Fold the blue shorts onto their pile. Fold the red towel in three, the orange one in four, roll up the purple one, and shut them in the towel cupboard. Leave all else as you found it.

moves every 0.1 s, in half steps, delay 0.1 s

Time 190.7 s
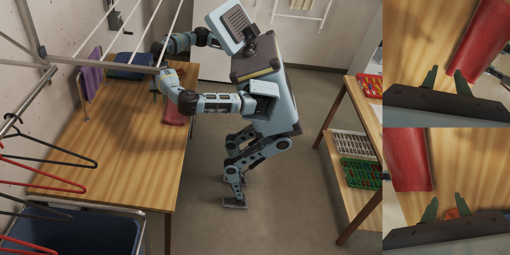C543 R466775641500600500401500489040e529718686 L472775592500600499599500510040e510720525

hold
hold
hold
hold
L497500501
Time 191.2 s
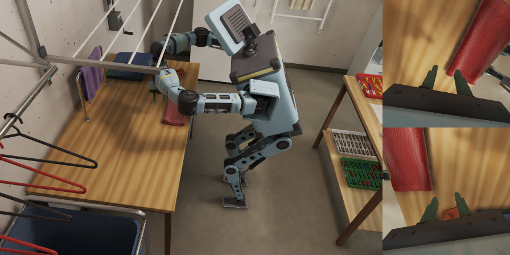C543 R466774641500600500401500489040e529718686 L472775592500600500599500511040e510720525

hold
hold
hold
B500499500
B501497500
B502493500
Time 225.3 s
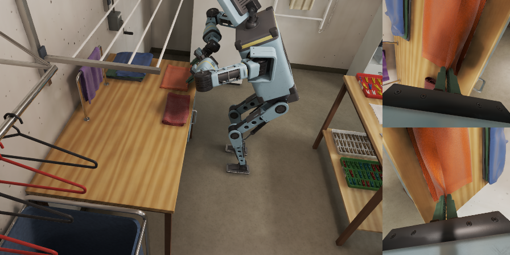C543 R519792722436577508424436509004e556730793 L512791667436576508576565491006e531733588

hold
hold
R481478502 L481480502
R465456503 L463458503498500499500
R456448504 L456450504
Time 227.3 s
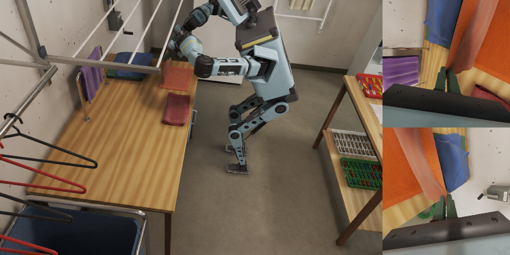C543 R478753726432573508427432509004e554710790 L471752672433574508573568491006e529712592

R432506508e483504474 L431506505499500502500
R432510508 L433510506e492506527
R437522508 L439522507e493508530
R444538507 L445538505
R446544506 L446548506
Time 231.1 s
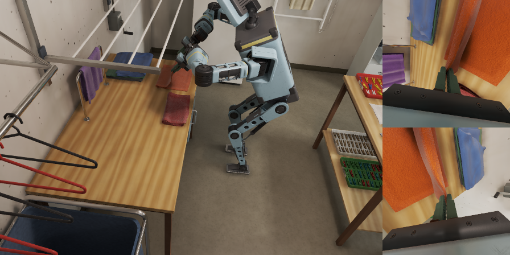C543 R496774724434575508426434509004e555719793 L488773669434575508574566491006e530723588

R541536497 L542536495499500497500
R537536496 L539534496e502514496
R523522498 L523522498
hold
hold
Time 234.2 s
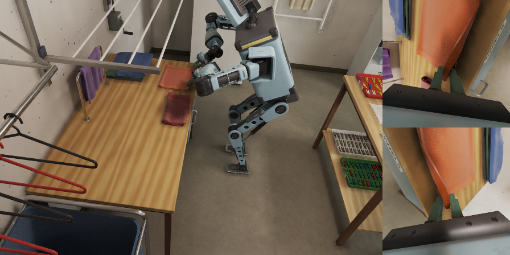C543 R522798721430571509430430509018e555737790 L513796666429570509570571492018e532740588

R523482498500498500505 L523482498500500500503
R530478497e495488496 L530478497
R529476496501500498506 L528476498501500498505
R517466497500500487500 L516466499500500487500
R505456498499500475505 L507456499496498476506
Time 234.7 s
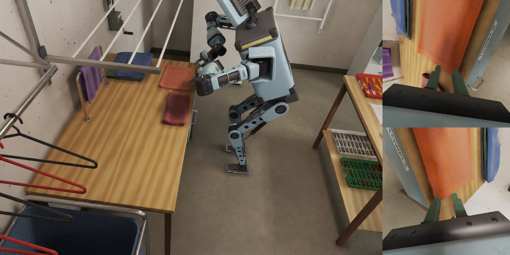C543 R528793720430571508429430508029e554735790 L519792665430571509571570491029e532739588

R502450501497500470500 L504450500496500471500
R502450501495500469506 L504450502497500470505
R503448499497500470500 L502450501497500468500e500452491
R503452499496500471500 L503452499497500470500
R504470497498500481500 L503470499498500481500
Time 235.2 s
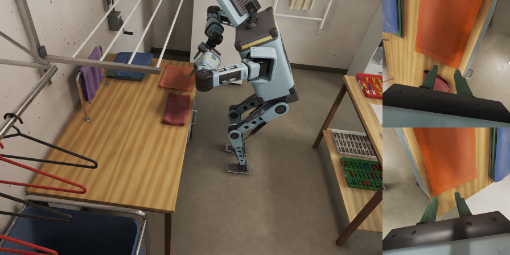C543 R528780720451587506414451510040e556724794 L521779665451587506586549489040e531728586

hold
L500500500
hold
R500504500499500497496 L500504500501500498497
R498526499498500486500 L500524500500500487500
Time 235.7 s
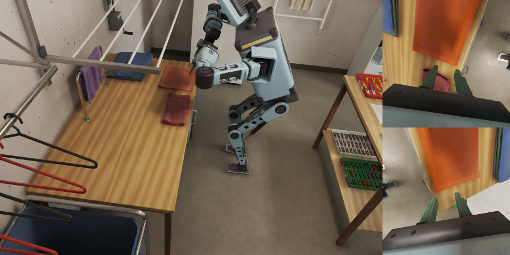C543 R529776720458591505410458510040e556721794 L521775665458591505590542489040e531725585

R497548501497500474493e501516503 L498546499498500472496
R497558501496500467500 L496558500496500467500
R496556498494502466500 L496558500496500467497
R498556499494500466500 L497558501497500465500
R498554499495500469497 L496556498497498468500
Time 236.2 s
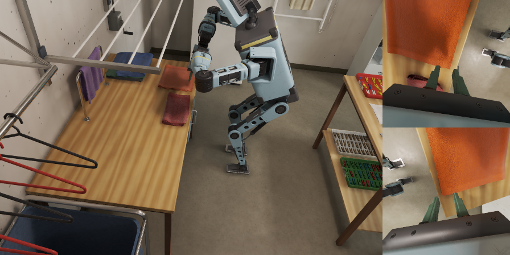C543 R528789720483599502402483512033e556727794 L520788665483599502598517488030e532731586

R498548499498500481500 L498548499498498481500
R498540499 L500538500e500514504
R500536500 L500534500e502510501
R502534501 L500532500
R500520500 L500520500
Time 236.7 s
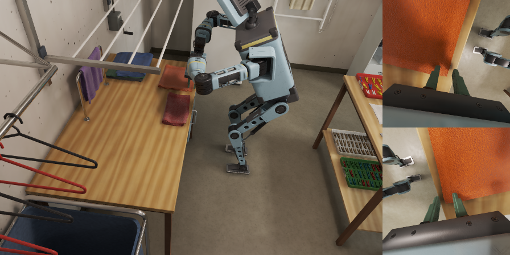C543 R528801720495600500401495512030e555734792 L520800665495600500599505489030e532737588

hold
R500500500
hold
hold
R498502499500500504500 L498502499502502505500
R497502501502500510500 L498502499502502510500
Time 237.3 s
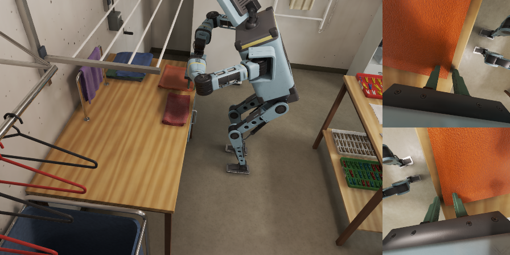C543 R528803719494600500401494512030e556735792 L520801665494600501599506489030e532738588

R497502501502500510500 L498504499501500512500
R497502501502500510500 L500502500502500510500
R497502501501500507500 L500502500
hold
hold
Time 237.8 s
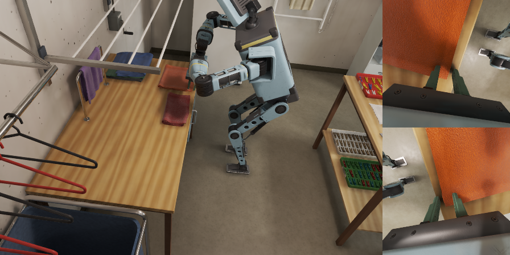C543 R528803720486599502402486512030e556735792 L520802665487599502598513488030e533738587

hold
R500502500 L498502499499500502500
R500504500
L500502500
L500502500
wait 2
R500504500 L500502500
L500504500
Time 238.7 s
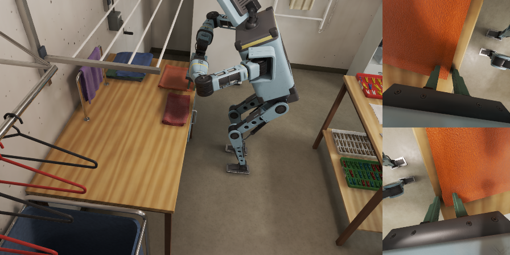C543 R528804720486599502402486512030e556736792 L520802665486599502598514488030e533739587

hold
hold
R500504500500500500496 L500504500501500498496
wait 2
L500502500500500500497
hold
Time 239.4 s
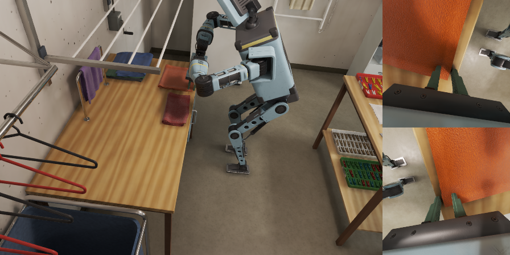C543 R528804720486599502402486512027e556736792 L519802665486599503598514488026e533739586

hold
R500504500501502498495 L500504500498500499497
hold
R500504500500500500500
R500504500
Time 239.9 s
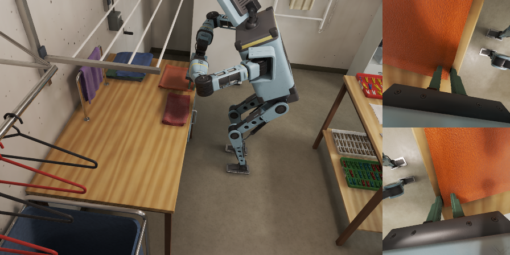C543 R527804720486599502402486513022e556736792 L519802665486599502598514488021e532739587

hold
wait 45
R500504500501500498494 L501502498501500498495
hold
L500504500
R502504501498500499500
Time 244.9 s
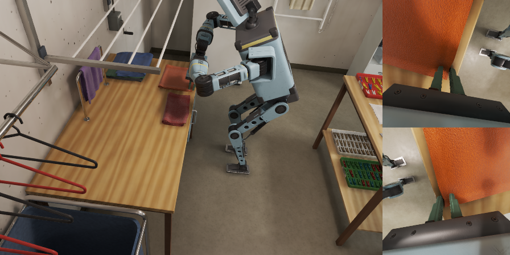C543 R527804720486599502402486512017e556736792 L519802665486599502598514488017e533739586

hold
hold
hold
R500504500501500498495 L500504500500500500495
hold
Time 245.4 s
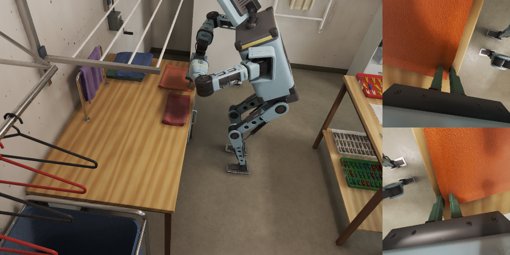C543 R527804720486599502402486512017e556736792 L519802665486599502598514488016e533739587

hold
R502506501 L500502500
R502506501500500500496 L500502500500500500496
hold
hold
hold
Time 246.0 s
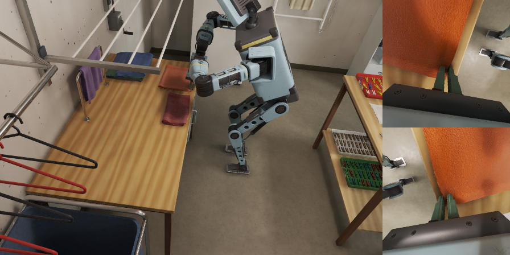C543 R527804720485599502402485512008e556736792 L520802665486599502598515488009e533739587

R502506501499500497497 L500504500499500497497
L500504500499500497504
R502506501501500498504
L500504500500500500500
R500506500501500498495 L500504500500500500490
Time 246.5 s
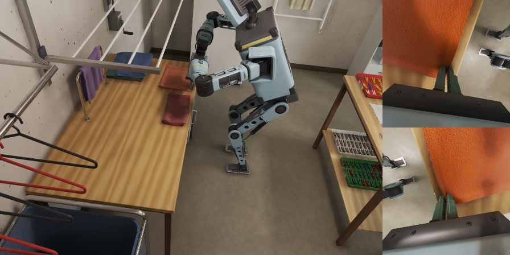C543 R527804720485599502402485512006e556736792 L520802665486599502598514488007e533739587

hold
L500506500
hold
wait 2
R487482500500498504500 L486486502500500504500
R472458502501498512500 L469464505501500512500
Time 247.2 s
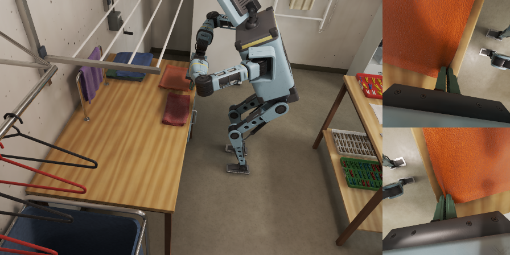C543 R527803720485599502402485512003e556736792 L519801665485599502598515488004e532738587

R463444504502500514500e496464503 L462452506502500514500
R463442504501500516500e496460500 L459446507501500516500
R454440503502500519500 L453442506502500519500
R446440506503500521500 L446440506503500521500e496464498
R442438506502500523500 L442438506502500523500
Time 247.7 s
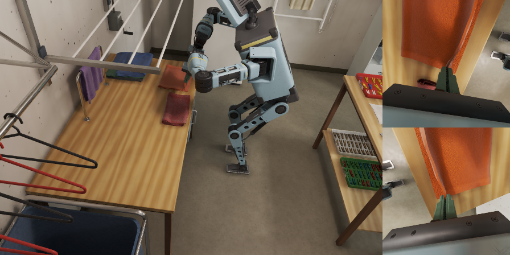C543 R516788721471596504405470511003e555727792 L508788666471596504595529489003e531732587

R444440507501500525500 L442438506501500525500
R444440507501500525500 L444438507501500525500
R441438508502500523500 L443438508504500524500
R439442507503500521500 L439442507503500521500
R438446506503500521500 L436446505501500521500
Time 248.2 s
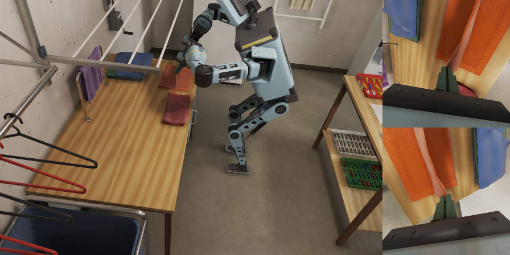C543 R500772723451587506414451510003e555720792 L492771668451587506586550490003e530724588

R435446507503500521500 L435448507503500521500e497474512
R435446507501500521500 L434446509503500521500
R435448507501500521500e497478492 L435446507503500521500
R434452509501500521500 L435452507501500521500
R430472507500500513500 L430474507500500513500
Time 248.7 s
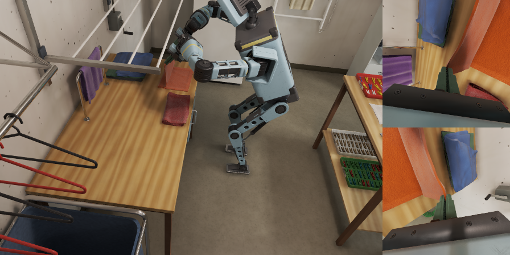C543 R482757725436576508424435509003e554715790 L474756670436576508575565491003e529718591

R423496508 L423498508
R419510508 L419510508
R423514508 L421512507
R437522508e483510470 L438522506
R451532506 L453534506
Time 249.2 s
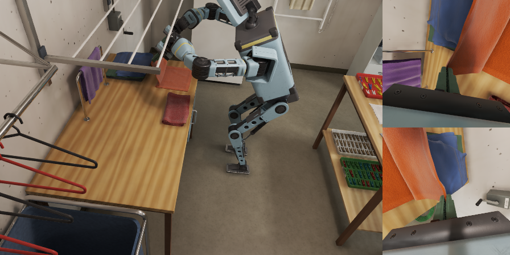C543 R462757727433574508427433509003e549716783 L454756673433574508573568491003e527719599

R458540505 L460540505
R463538504 L463538504
R477524502 L477524502
hold
R500498500 L500500500
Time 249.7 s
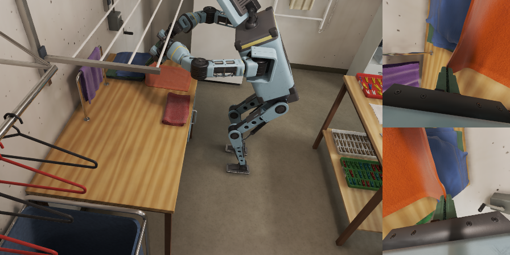C543 R453766728433574508427432509003e546721777 L445765674433574508573568491003e525724605

hold
hold
hold
hold
hold
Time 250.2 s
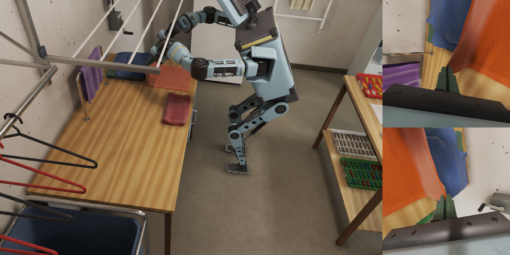C543 R453766728433574508427432509003e546721777 L445765674433574508573568491003e525724605

hold
hold
R521494497 L521492497e504488482
R542488495 L542486495
R553484496 L552482493
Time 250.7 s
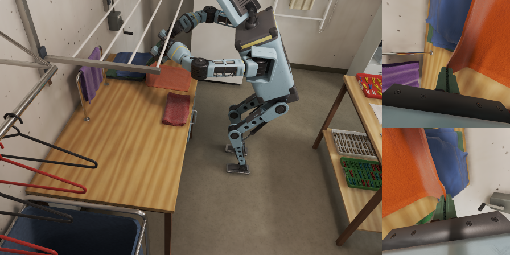C543 R456765728433574508427432509003e547720778 L448764674432573509573568491003e526724604

R553486496502500501500 L552484493
R551486495 L550484493
R550488493e512486521 L550488493
R549500494e511488519 L549498494
R549512494e508502515 L549510494
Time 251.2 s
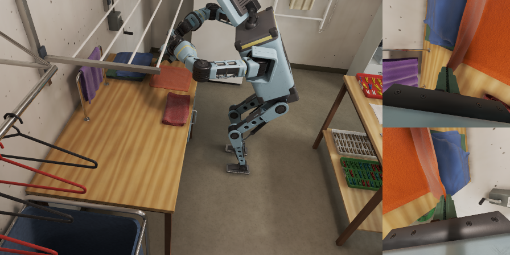C543 R470761726432573508427432508003e551717785 L462760672432573508573568491003e528721596

R548518496501502498500e508506515 L549518494
R549520494 L549520494499500497500
R547516494499500497500 L548516496
R549520494 L549520494e506502483
R549528494 L549530494501500498500
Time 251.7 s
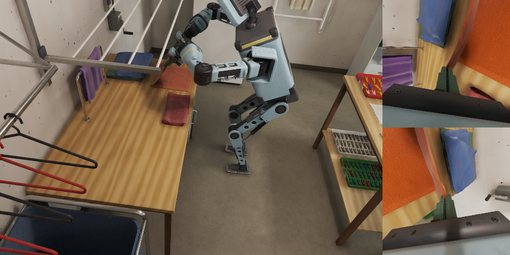C543 R483765725433574508426433509003e553718790 L475764670433574508574567491003e529723590

R548540496 L549538494
R546544495501500498500 L549544494
R549546494e503518504 L548546496499500497500
R549546494501500498500e503518504 L548544496
R544542496e503520504 L546542495
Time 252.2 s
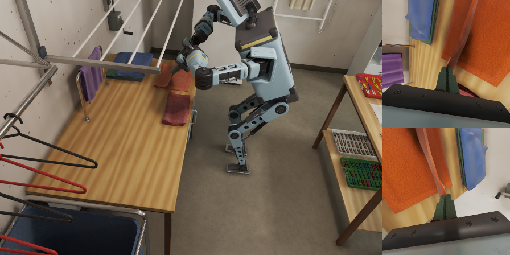C543 R497776723434575508426434509003e555723792 L488775668435575508575566491003e531727587

R528526498 L529526496
L510508498
R500500500
hold
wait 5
R511512496 L512514499
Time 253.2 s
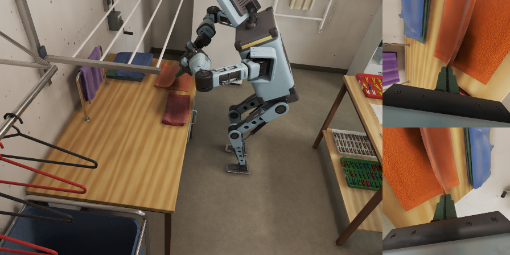C543 R502781723435575508425434509003e555726793 L494779668435575508575566491003e531731586

R522526495 L523528498
R529532496499500502500 L529534496499500502500
R529532496 L529530496
R529532496501500503500 L529530496
R529532496501500503500 L529532496501500503500e504516497
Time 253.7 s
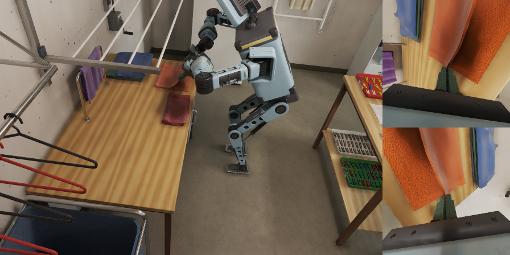C543 R507787722434575508426434509003e555731792 L499786667434575508574566491003e532735586

R528532498500500504500 L529534496502500505500
R528536498500500504500 L528536498499500506500
R528538498501500507500 L528538498499500506500
R526534497501500507500 L528534498501500507500
R517520497 L519520498
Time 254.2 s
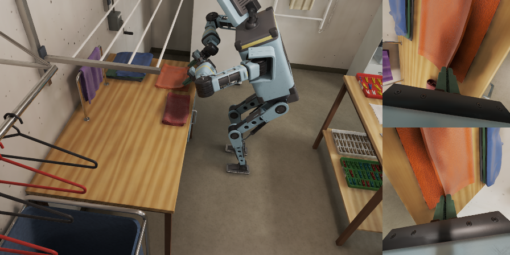C543 R515796721431572508428431509003e556738791 L507795666431572508572569491003e533741586

hold
L500502500
hold
hold
R500500500501500503510 L500498500500500500510
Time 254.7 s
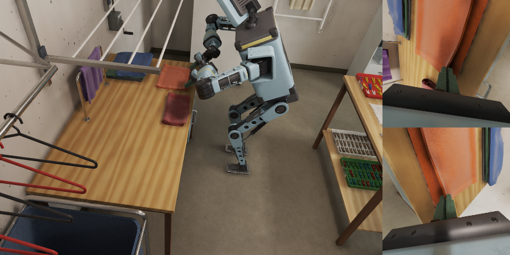C543 R517799720430571508429430509003e556740791 L509798666430571508570571491003e534744586

R502500501501500503513 L500498500500500500513
R502500501500500500500 L503498499
R504498502500500500504e497492496 L504498500500500500504
R512492499 L512492499
R521486497500500500504 L521484497502500501504
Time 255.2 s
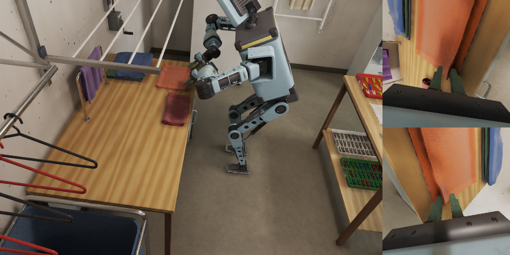C543 R518798720430570509430429508020e556740791 L510797666430571508570571491020e534743586

R526482497 L526482497
R526480497499500497504 L526480497499500497504
R522476499498500486500 L521476499498500486500e495478502
R517472501498500472504 L515472501497498474504e491464500
R516470499497500465500 L515468501496498467500
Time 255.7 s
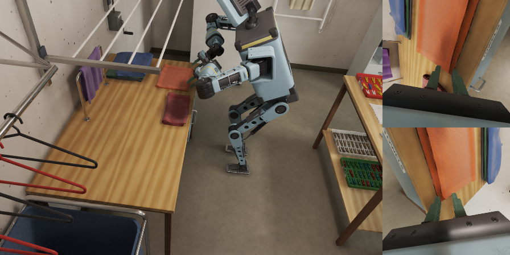C543 R524793720433573508427432509028e556738791 L516792665433574508573568491028e533741586

R516468499497500465504 L516468499495500464504
R516468499497500465500 L516468499497500463500
R516466499497500465504 L515468501497500465504
R518466500495500464500 L515468501497500465500
R515468501496500467500 L516468499497500468500
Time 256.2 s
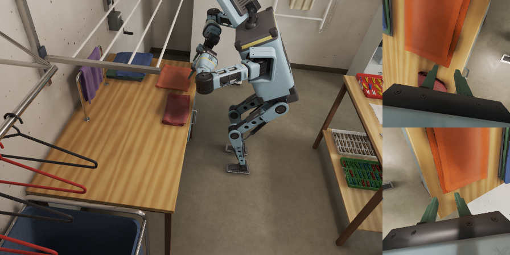C543 R528785720459591505409459511040e556729794 L520783665459591505591541489040e532733585

R509480500499500479500 L512480499499500479500
R504494500499500493500 L504494500
hold
hold
R500500500
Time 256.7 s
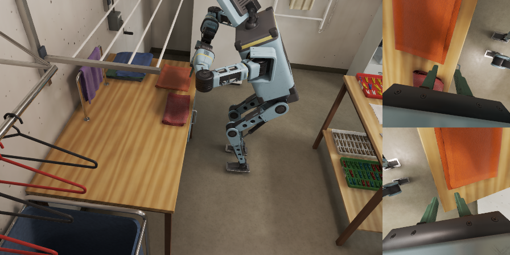C543 R530780720474597503404474512040e556727794 L522779664474597503596526489040e532730585

hold
B501502498
B505506491
B509512481
B514519472
B518524464
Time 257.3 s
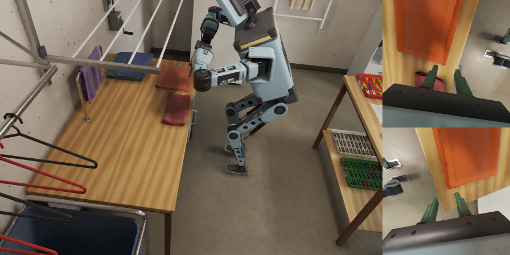C543 R529780720474596504405474514040e557727794 L520779666474596504595526486040e527730586

B522528457
B524531452
B525533450
B526534449
B526533450
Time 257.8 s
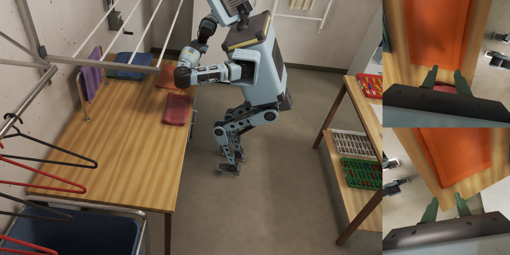C543 R523780723475596508408474530040e563727792 L505779671475596508592526471040e499730591

B524530454
B520527459
B517522465
B513517473
B508511483
